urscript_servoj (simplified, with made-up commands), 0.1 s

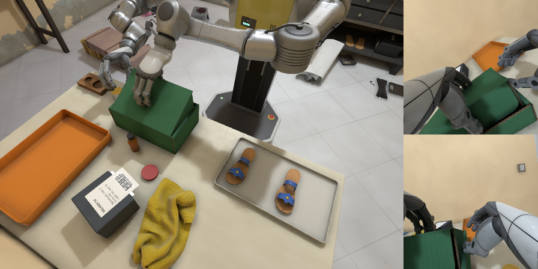R joints 22 68 -15 115 -151 33 -88, 671 -292 119, 61 59 -53, 79 -42 44, 34, tips 15 27 134, 25 77 135, 6 77 136, -11 79 131. L joints 94 15 -78 93 48 -89 98, 656 -177 126, 14 0 -99, -99 0 -14, 89, tips 10 2 134, 25 -102 135, 6 -104 135, -12 -98 131. Torso joints 574. Base. Camera 1038 203 619, -52 -26 -81, -47 88 2
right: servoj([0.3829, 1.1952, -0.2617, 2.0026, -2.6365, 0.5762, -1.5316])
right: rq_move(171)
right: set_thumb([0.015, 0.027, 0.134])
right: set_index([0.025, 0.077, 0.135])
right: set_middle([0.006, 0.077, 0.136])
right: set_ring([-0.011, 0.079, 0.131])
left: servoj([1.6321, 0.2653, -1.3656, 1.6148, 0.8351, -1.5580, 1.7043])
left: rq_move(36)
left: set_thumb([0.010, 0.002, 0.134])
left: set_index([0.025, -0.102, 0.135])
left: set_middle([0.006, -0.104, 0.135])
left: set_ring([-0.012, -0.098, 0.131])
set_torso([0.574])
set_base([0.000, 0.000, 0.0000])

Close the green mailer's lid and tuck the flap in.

right: servoj([0.3816, 1.1881, -0.2665, 2.0010, -2.6427, 0.5778, -1.5339])
right: rq_move(120)
right: set_thumb([0.011, 0.006, 0.134])
right: set_middle([0.006, 0.077, 0.135])
right: set_ring([-0.011, 0.078, 0.131])
left: servoj([1.6285, 0.2598, -1.3431, 1.5920, 0.8926, -1.5612, 1.6775])
left: rq_move(39)
left: set_thumb([0.010, 0.001, 0.134])
left: set_ring([-0.012, -0.099, 0.131])
set_base([0.000, 0.000, 0.0002])
